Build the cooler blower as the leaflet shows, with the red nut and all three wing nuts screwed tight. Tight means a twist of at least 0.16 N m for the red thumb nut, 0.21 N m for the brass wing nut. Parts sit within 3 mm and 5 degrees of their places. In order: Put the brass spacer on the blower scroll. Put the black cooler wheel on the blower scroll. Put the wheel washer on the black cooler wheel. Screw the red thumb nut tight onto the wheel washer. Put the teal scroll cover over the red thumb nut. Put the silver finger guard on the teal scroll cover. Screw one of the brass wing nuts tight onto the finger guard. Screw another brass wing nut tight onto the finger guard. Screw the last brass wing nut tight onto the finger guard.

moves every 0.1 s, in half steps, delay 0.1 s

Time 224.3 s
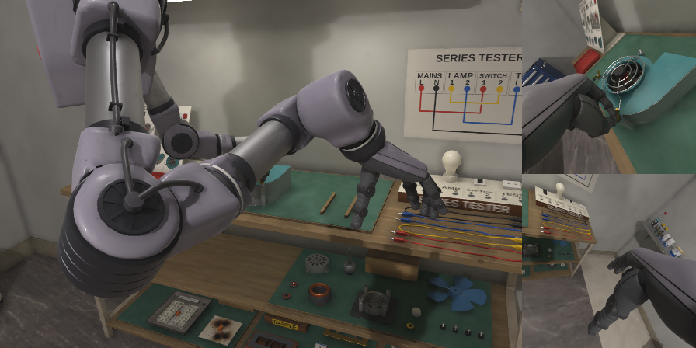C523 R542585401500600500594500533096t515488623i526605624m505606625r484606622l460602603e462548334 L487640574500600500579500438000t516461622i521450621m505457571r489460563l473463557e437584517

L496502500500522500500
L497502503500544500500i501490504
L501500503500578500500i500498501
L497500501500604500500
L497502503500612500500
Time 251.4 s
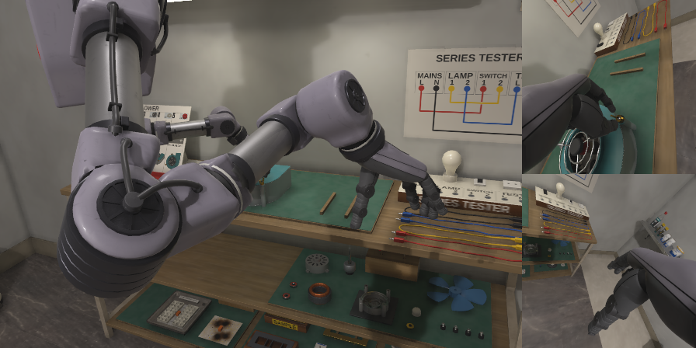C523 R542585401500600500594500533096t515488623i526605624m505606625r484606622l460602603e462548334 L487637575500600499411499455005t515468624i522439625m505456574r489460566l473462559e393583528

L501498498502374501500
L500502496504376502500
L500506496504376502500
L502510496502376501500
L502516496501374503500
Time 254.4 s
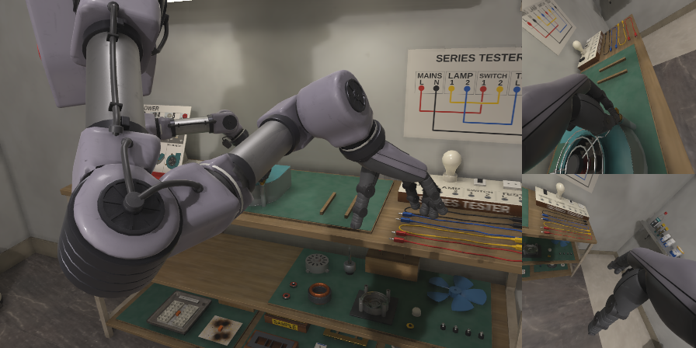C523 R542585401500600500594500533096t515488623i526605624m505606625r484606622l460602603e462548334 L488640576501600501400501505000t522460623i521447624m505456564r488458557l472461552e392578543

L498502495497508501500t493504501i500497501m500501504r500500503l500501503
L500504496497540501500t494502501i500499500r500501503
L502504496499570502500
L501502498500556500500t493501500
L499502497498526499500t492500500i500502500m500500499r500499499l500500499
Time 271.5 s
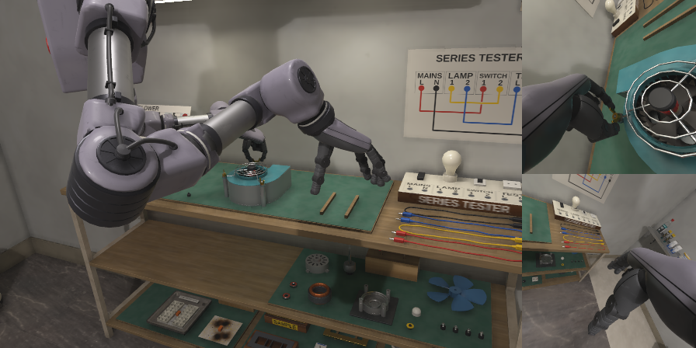C523 R530585434500600500594500533096t515488623i526605624m505606625r484606622l460602603e450548367 L483640622499598521402503479015t515474624i522434626m505456563r488458556l472461551e390583569

L499500502486434496500
L497498503484416493500t500501500i500499500
L497498503483408490500t500502500
L497498503483410488500i500497500m500500502r500501502l500500501
L497498501488422488500m500501505r500501505l500501504
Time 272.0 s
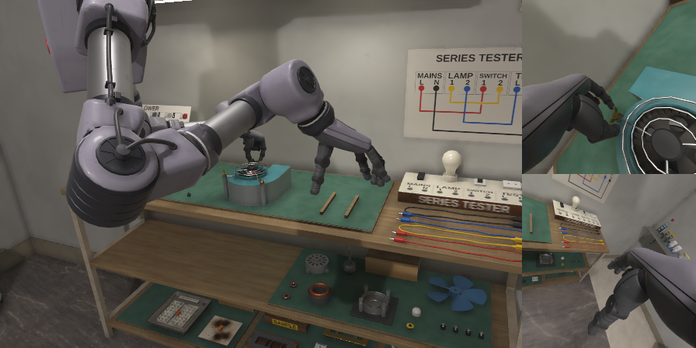C523 R530585434500600500594500533096t515488623i526605624m505606625r484606622l460602603e450548367 L482640622497600503440501420018t515476624i522431626m505456564r488458556l472461551e397585562

L497498501492450492500m500500506r500502507l501502505
Lm500500506l500502505
Lm500500505r500501504
L500500500502500501500r500500502l500500502
hold
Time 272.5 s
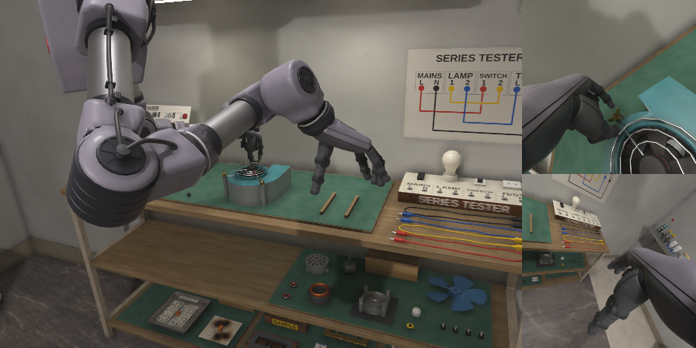C523 R530585434500600500594500533096t515488623i526605624m505606625r484606622l460602603e450548367 L482640622500600500459500409019t515476624i523430626m505456573r489460564l473463558e400586560

hold
Lt501499501i500503500m500500501r500500502l500500502
Lt500496501i499506500
Lm500500501l500500501
Lt500494500i499506500
Lt501496499i500504499
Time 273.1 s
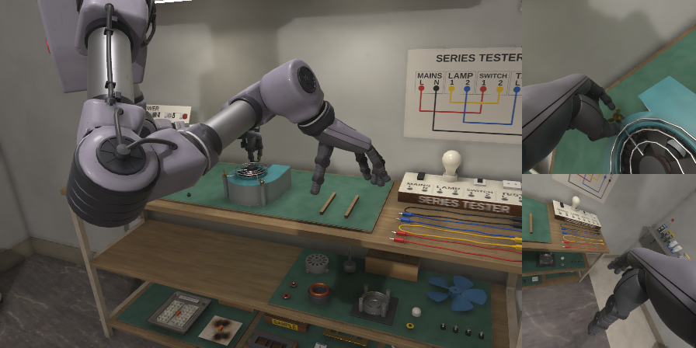C523 R530585434500600500594500533096t515488623i526605624m505606625r484606622l460602603e450548367 L482640622500600500459500409012t515473625i522435626m505456574r489460566l473463560e400586560

Lt502485495i499515495m500500498r500500498l500500498
Lt500497500i500501500m500500501r500499500l500499500
L500500500500504500500t500493498i499507498m500500499r500500499l500500499
L500502500500510500500t501486495i499512495m500500497r500500497l500500498
L500502500500518500500t502483494i499515493
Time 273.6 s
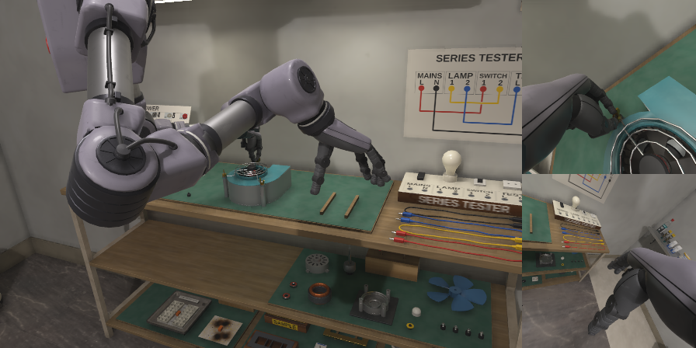C523 R530585434500600500594500533096t515488623i526605624m505606625r484606622l460602603e450548367 L482640622500600500457500410000t516464623i521446623m505456573r489460565l473462559e399586560

L500502500500530500500t500494498i499505498m500500497r500500497l500500498
L499502502500564500500t499500500i500503499m500500497r500500497l500500498
L501502503497598501500t499501501i500501500m500500497l500500498
L499502502497614501500t499503501i500500501m500500497r500499497l500500498
L500502500500618500500t499504501i500498501m500500497l500499498
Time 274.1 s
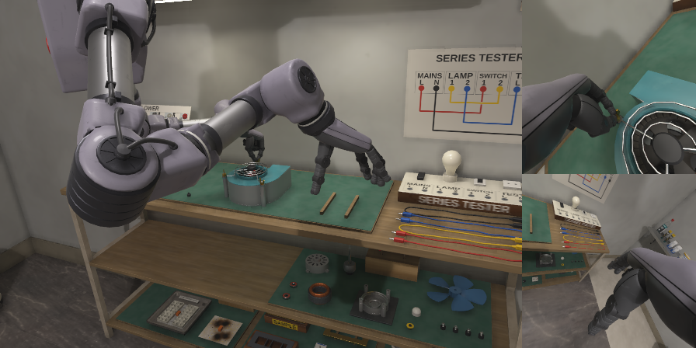C523 R530585434500600500594500533096t515488623i526605624m505606625r484606622l460602603e450548367 L482640623499600500416499446000t516460622i521446623m505456568r489460560l473462555e391581573

L500502500500614500500t498505501i500497501m500500499r500499499
L500504500498614499500t498505501i500496501m500500501r500500501l500499500
L501504498497618501500t499502501i500497501m500500503r500500503l500500502
L502504496497622501500m500500504r500501504l500500503
L501504494497620501500
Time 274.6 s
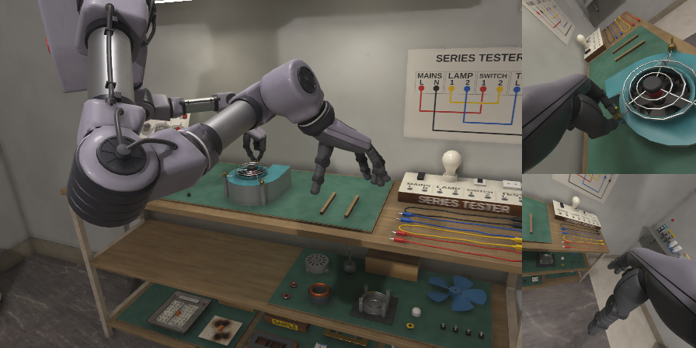C523 R530585434500600500594500533096t515488623i526605624m505606625r484606622l460602603e450548367 L483640623499600502411499545001t515466624i521444624m505456568r488459560l473461555e402573592

L501504494496614500500m500500503r500500502l500501502
L498498495497542501500i500498501r500500502
L495492498497452501500m500500502
L489488500499396502500t499501500i500497501m500500503r500501503l500500502
L495484502500382500500i500497500
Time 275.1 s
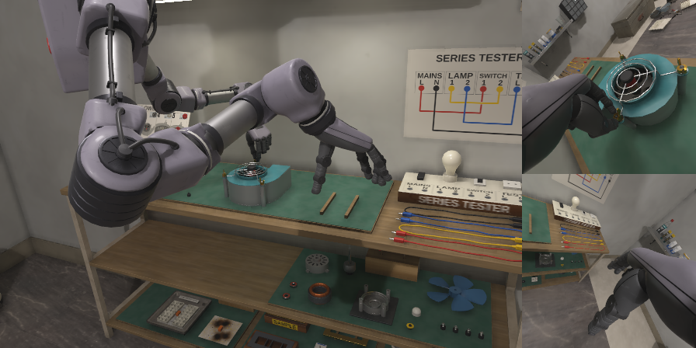C523 R530585434500600500594500533096t515488623i526605624m505606625r484606622l460602603e450548367 L483639622499600501428499569002t515466624i521442625m505456572r489460564l473462557e403572593

L502484501499382497500i500498500l500500502
L499488497499380497500
L497494497501382498500
L499496497503380497500
L499498497503380497500
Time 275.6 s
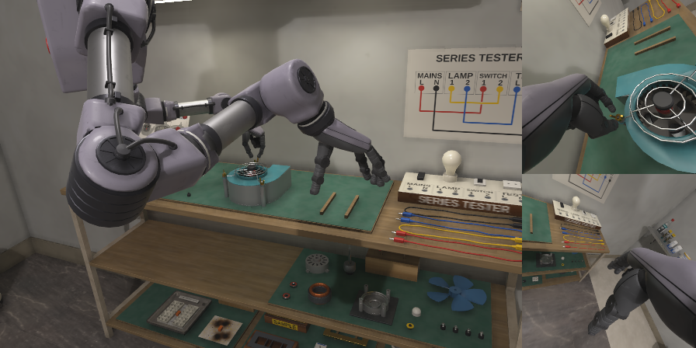C523 R530585434500600500594500533096t515488623i526605624m505606625r484606622l460602603e450548367 L482636623499600499404498473005t515468624i522440625m505456574r489460566l473462560e388580577

L499498497503378499500
L501500498502378501500
L501500498502376501500
L502502496504376502500
L502506496504374502500
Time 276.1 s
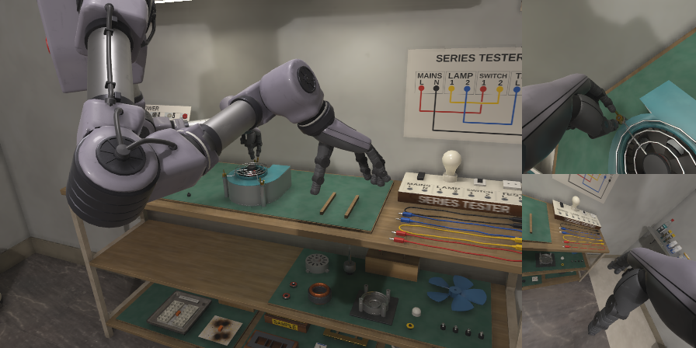C523 R530585434500600500594500533096t515488623i526605624m505606625r484606622l460602603e450548367 L481636622500600498480499402005t515468624i522440625m505456574r489460566l473462560e407586558

L504512495501376503500
L503520497501374503500
L503518499503428503500
L500508500501524503500
L494504499499594502500
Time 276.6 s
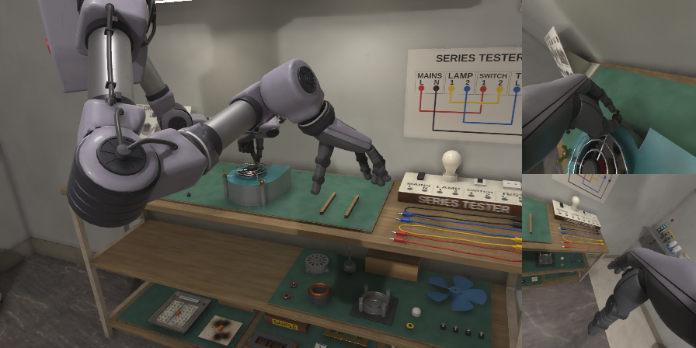C523 R531585434500600500594500533096t515488623i526605624m505606625r484606622l460602603e450548367 L482640622501600500559500419005t515468624i522440625m505456574r489460566l473462560e425583558

L495502502502618501500
L499498506503624499500
L499498506500622500500
L500498504500624500500t499499500
L503498503499622497500
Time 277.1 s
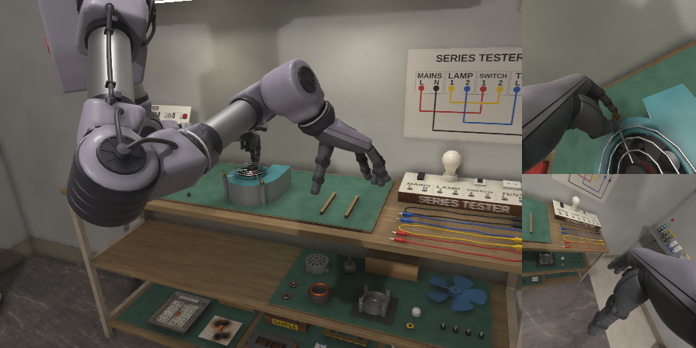C523 R530585434500600500594500533096t515488623i526605624m505606625r484606622l460602603e450548367 L482640622498600500459499409006t516469625i522439625m505456574r489460566l473462560e399585561

L503498503499622497500
L503498503499618497500
L505498502499614497500
L504498500499612497500t499499499
L504498500496614498500i500502500
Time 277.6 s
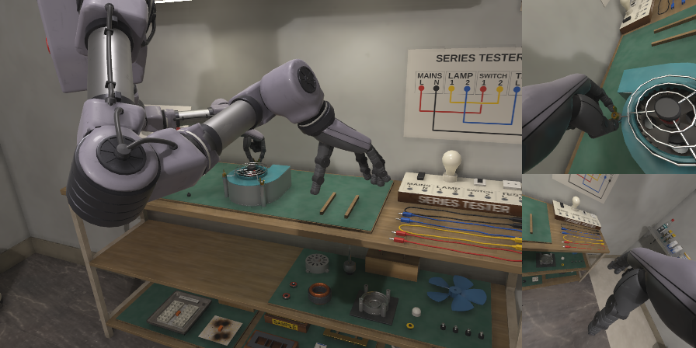C523 R530585434500600500594500533096t515488623i526605624m505606625r484606622l460602603e450548367 L482641623499600501401499490006t515468625i522438626m505456574r489460566l473462560e391577583

L504498500496618500500
L505498498498622499500t500499500
L504498495498624499500
L502496495496604500500i500503499
L501490498497516501500
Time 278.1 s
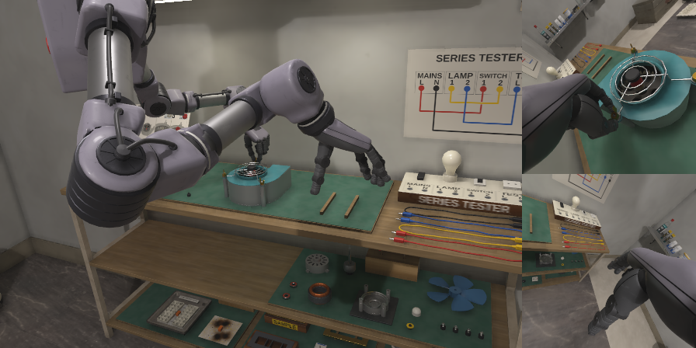C523 R530585434500600500594500533096t515488623i526605624m505606625r484606622l460602603e450548367 L483641622501600501442499581006t515468624i522439626m505456574r489460566l473462560e416570593

L497484501499430502500
L491484500499390502500i500499500
L497484501498382499500t501500500
L500486500499382497500t500501500
L498490499500382496500
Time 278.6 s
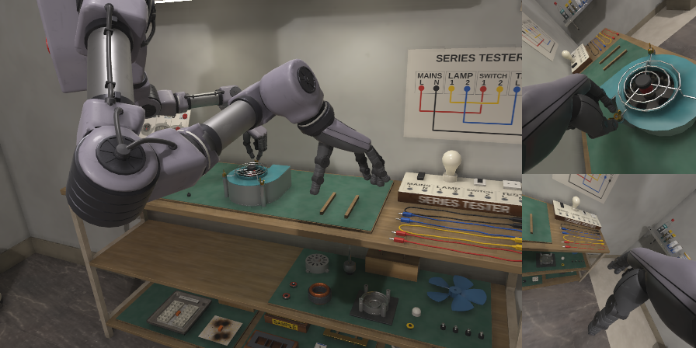C523 R530585434500600500594500533096t515488623i526605624m505606625r484606622l460602603e450548367 L483637623498600500404498528004t515467624i522440625m505456574r489460566l473462560e392574588

L499494497502382496500
L499498497501380498500
L501498498503380499500
L499498497503380499500
L500500496502378501500
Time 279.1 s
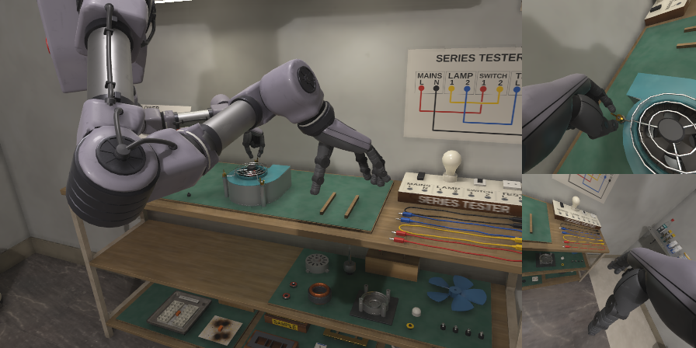C523 R530585434500600500594500533096t515488623i526605624m505606625r484606622l460602603e450548367 L482636622500600499428499430005t515468624i522440625m505456574r489460566l473462560e394584566

L502500496502376501500
L503504497504376502500
L502508496503374503500
L502516496501376503500
L502524495501382503500
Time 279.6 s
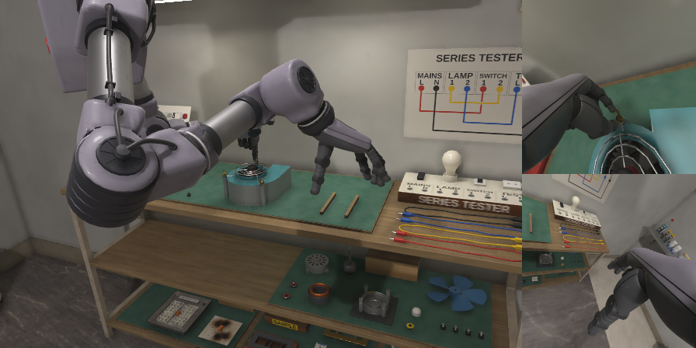C523 R530585434500600500594500533096t515488623i526605624m505606625r484606622l460602603e450548367 L481637622501600499530499405005t515468624i522440625m505456574r489460566l473462560e420584557

L501518498501456503500
L499506502501548503500t500499500
L493504501499606502500
L497500503499622502500
L500498504502622501500
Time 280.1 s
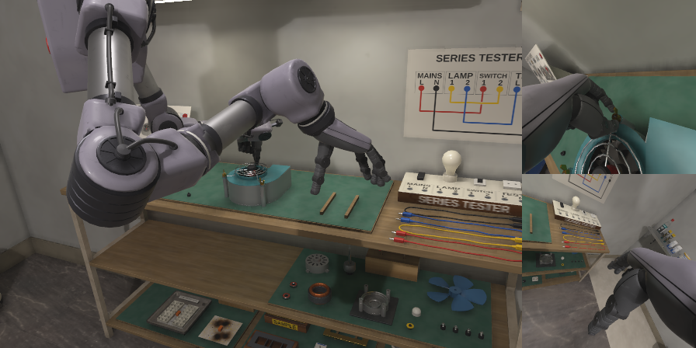C523 R530585434500600500594500533096t515488623i526605624m505606625r484606622l460602603e450548367 L482641621500600499517499401006t516468624i522439625m505456574r489460566l473462560e412586557

L500500504501622498500
L500500504501622498500
L502498505501624498500
L503498503499620497500i500501500
L503498503499616497500
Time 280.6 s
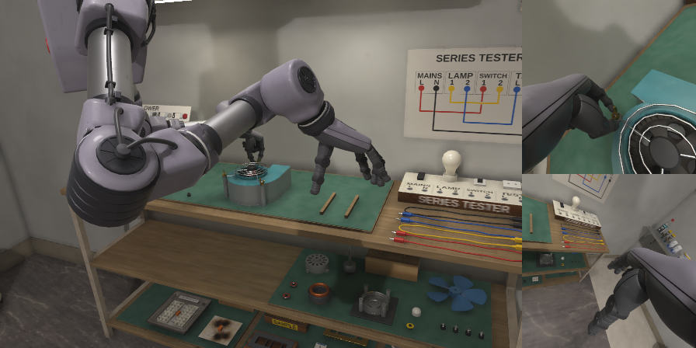C523 R530585434500600500594500533096t515488623i526605624m505606625r484606622l460602603e450548367 L482641622499600500420499440006t516468624i522439626m505456574r489460566l473462560e391582571

L504498502498612499500t499499500
L504498500498612499500t498499500
L504498500498614499500i500502500
L505498498498620499500t499499500
L505498498496624500500i500503499
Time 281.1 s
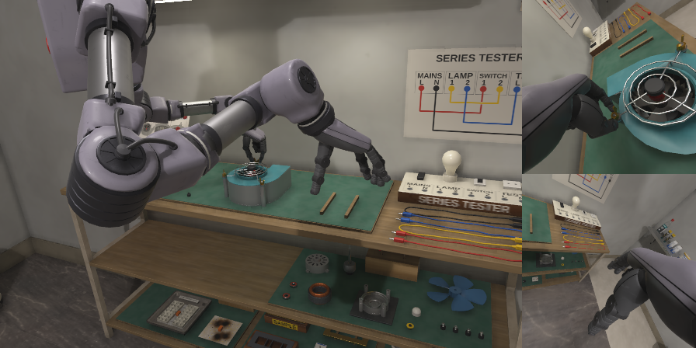C523 R530585434500600500594500533096t515488623i526605624m505606625r484606622l460602603e450548367 L483641623499600502407499535006t514468624i522438626m505456574r489460566l473462560e399574590

L503498497496626500500
L502496495496604500500t500499500i500503499
L501496494497558501500
L499496497
Lt501498499
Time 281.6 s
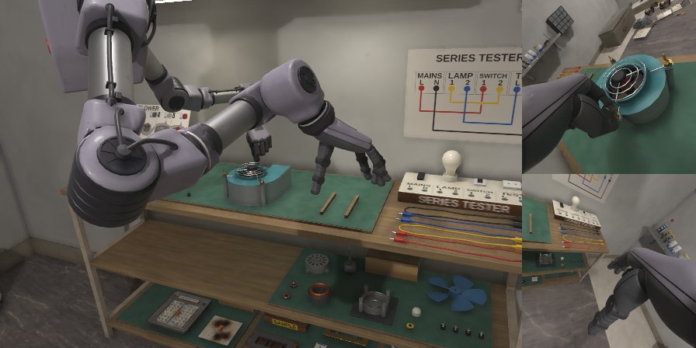C523 R530585434500600500594500533096t515488623i526605624m505606625r484606622l460602603e450548367 L483641622501600500460500592006t514468625i522440625m505456574r489460566l473462560e421569593

hold
L499498502500478500500
L498492504500432500500
L496486505500396500500i500501500
L496484500500382500500t500501500i500499500
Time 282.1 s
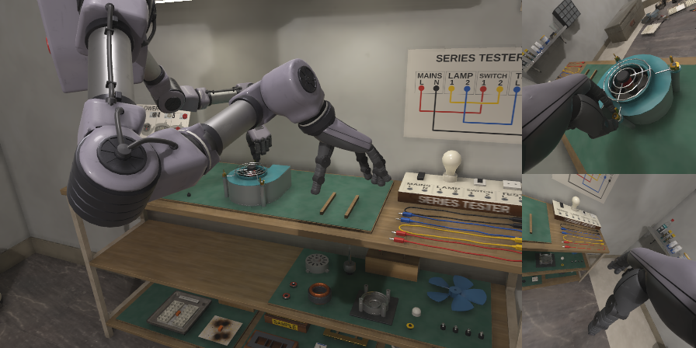C523 R530585434500600500594500533096t515488623i526605624m505606625r484606622l460602603e450548367 L483639623499600501434499576004t515467624i522441625m505456574r489460566l473462560e407571593

L498484499499380497500
L499488497500384496500
L497492497502382496500
L497496497502382496500i500499500
L499498497502382496500
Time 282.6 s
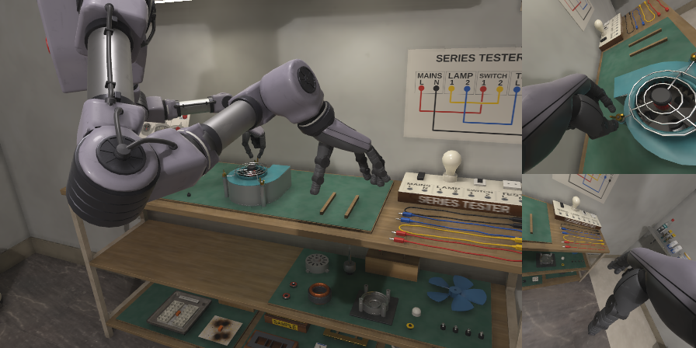C523 R530585434500600500594500533096t515488623i526605624m505606625r484606622l460602603e450548367 L482636623499600499402499481005t515468624i522440625m505456574r489460566l473462560e388579579

L499498497503380499500
L500498496502376501500
L502500496502378501500
L501500498504374502500
L502504496504378502500
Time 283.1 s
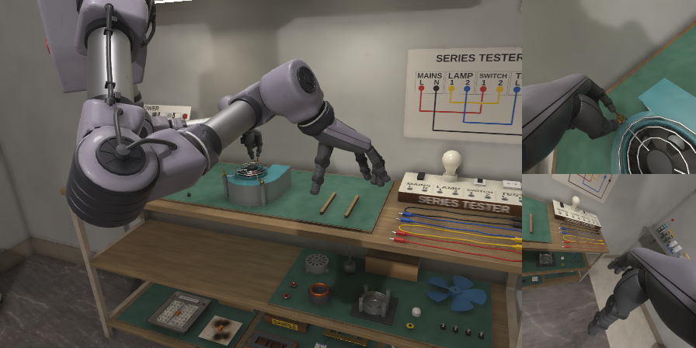C523 R530585434500600500594500533096t515488623i526605624m505606625r484606622l460602603e450548367 L481636622500600498471499404005t515468624i522439625m505456574r489460566l473462560e405586558

L502510495501376503500
L502518495501376503500
L503520497501398503500
L501514498501484503500
L497506501501570503500
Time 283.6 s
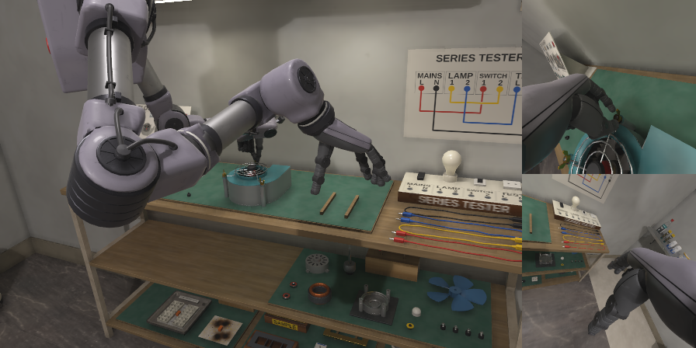C523 R530585434500600500594500533096t515488623i526605624m505606625r484606622l460602603e450548367 L482640621501600500563499422006t515468624i522439625m505456574r489460566l473462560e427582559

L493504501501614503500
L497500503500624500500
L500500504500626500500
L500500504501624498500
L500498504501622498500t498499500
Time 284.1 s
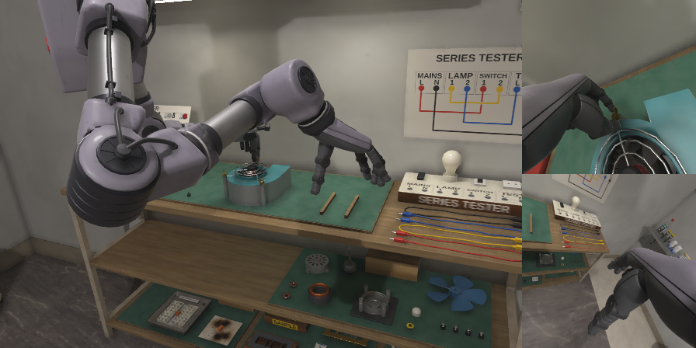C523 R530585434500600500594500533096t515488623i526605624m505606625r484606622l460602603e450548367 L482641622499600499467499405006t516469624i522439625m505456574r489460566l473462560e401586560

L501498503501622498500i500501500
L503498503499620497500t498498500
L504498502499616497500i500502500
L504498502499612497500
L504498500498610499500
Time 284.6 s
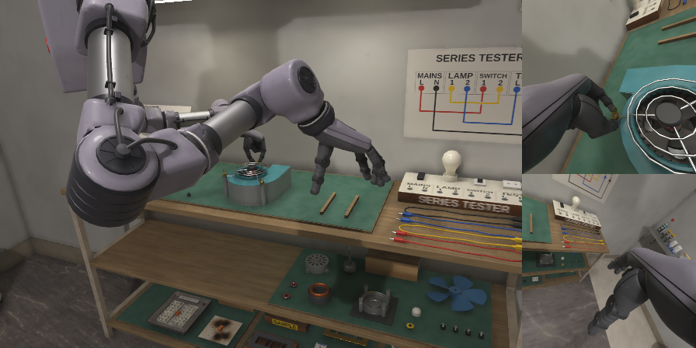C523 R530585434500600500594500533096t515488623i526605624m505606625r484606622l460602603e450548367 L482641623499600501402499482006t515468624i522438626m505456574r489460566l473462560e390578581

L504498500498616499500i500502500
L503498497496620498500i500503500
L503498497496624498500
L503498497498616499500i500503499
L502498496497574501500
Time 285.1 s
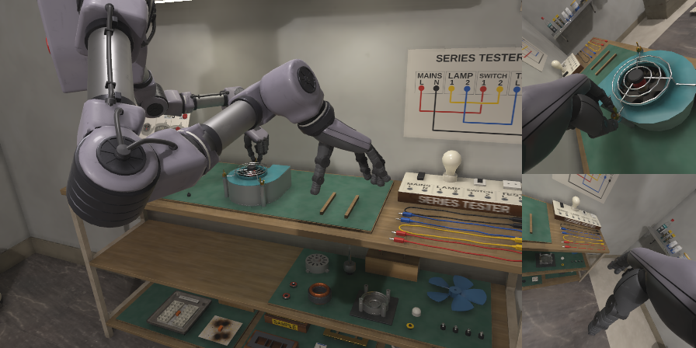C523 R530585434500600500594500533096t515488623i526605624m505606625r484606622l460602603e450548367 L483641622500600501435499576005t514467624i522439626m505456574r489460566l473462560e414571593

hold
L498498499499506502500t500499500
hold
L500500500500498500500
L499496502500466500500
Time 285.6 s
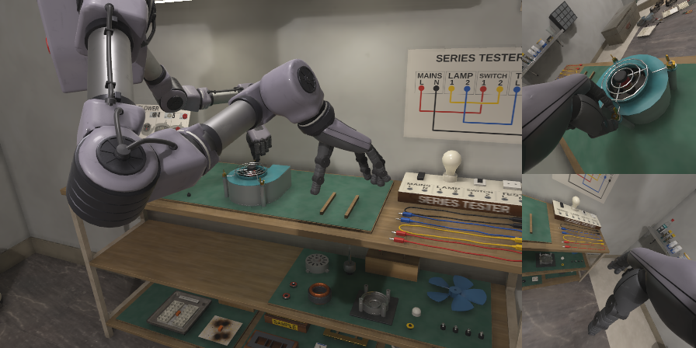C523 R530585434500600500594500533096t515488623i526605624m505606625r484606622l460602603e450548367 L484641622500600500454500589005t514468625i522440626m505456574r489460566l473462560e419570593

L498488504500428500500i500501499
L495484502499398502500i500499500
L497484501500384500500
L498486499501378498500
L496488498502380496500
